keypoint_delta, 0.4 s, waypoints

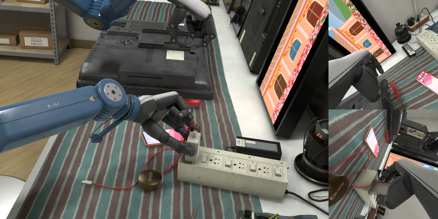R 107 594 853, 80 54 -25, 28 2 96, 46, tips 17 30 176, 34 97 178, 8 98 178, -14 61 79, -31 60 72. L 111 446 1182, 0 100 0, -100 0 4, 11, tips 25 -44 155, 25 -90 157, 9 -62 106, -14 -57 94, -30 -56 84. Camera 699, 3 50 87, 100 -6 0

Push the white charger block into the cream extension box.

R500500500497502494500502505t500496500i500504500m500504500r500500500l501499501 L500500500504501500495501500t500500500i500500500m500500501r500500500l501500501
